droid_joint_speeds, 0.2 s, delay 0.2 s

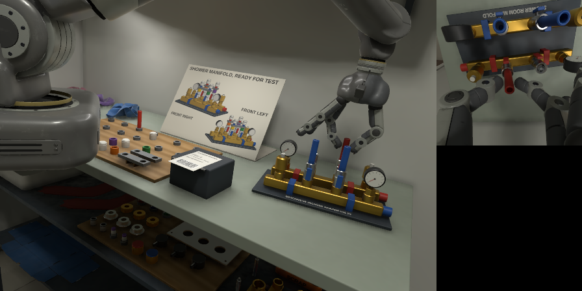R joints 13 52 25 62 -42 84 -142, 752 10 148, -3 5 -100, -61 79 6, 17, tips 0 -22 175, 30 111 168, 0 19 178, -30 104 172. Torso joints 755. Camera 172 -561 330, 36 88 -30, 93 -34 12

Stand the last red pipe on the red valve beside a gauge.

[-0.04, -0.36, 0.08, 0.36, 0.06, 0.01, 0.19, 0.82, 0.000, -0.018, 0.000, 0.000, 0.009, -0.014, 0.000, 0.018, 0.000, 0.000, 0.019, -0.017, 0.000]
